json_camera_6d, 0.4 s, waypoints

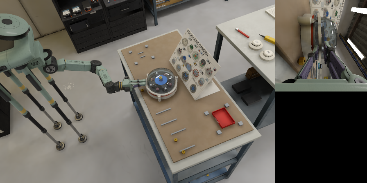R 43 -58 1589, 98 -12 -13, -18 -58 -79, 15. Base. Camera 1312, -14 -59 -80
{"arm": {"position": [0.043, -0.058, 1.589], "rotation": [-0.016, -0.804, 0.594, -0.176, -0.583, -0.793], "gripper": 0.015}, "base": [0.000, 0.000, 0.000]}

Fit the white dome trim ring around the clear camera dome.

{"arm": {"position": [0.038, -0.056, 1.592], "rotation": [-0.016, -0.801, 0.598, -0.180, -0.586, -0.790], "gripper": 0.015}, "base": [0.000, 0.000, 0.000]}
